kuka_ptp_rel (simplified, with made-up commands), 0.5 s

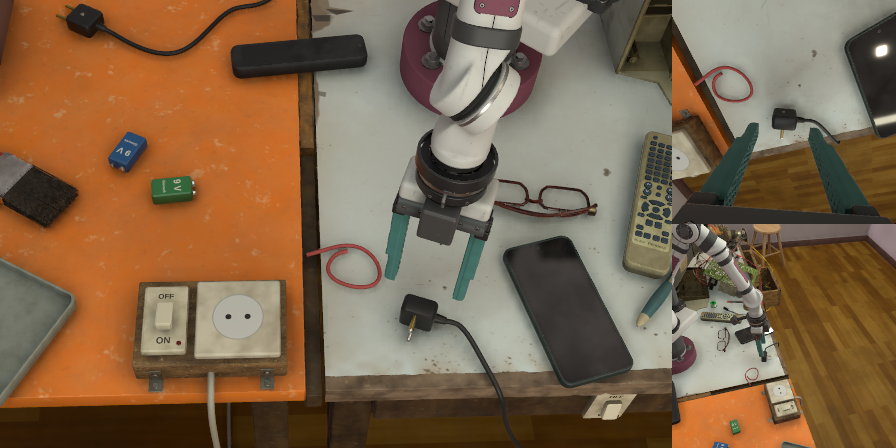R joints -26 26 125 -10 25 3, 320 153 76, 13 4 -99, -34 94 -1, 58. Camera 762 354 874, -45 -32 -83, -62 78 3

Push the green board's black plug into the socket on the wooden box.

PTP_REL {A1 0.02, A2 2.53, A3 -0.28, A4 0.42, A5 -2.61, A6 0.93}
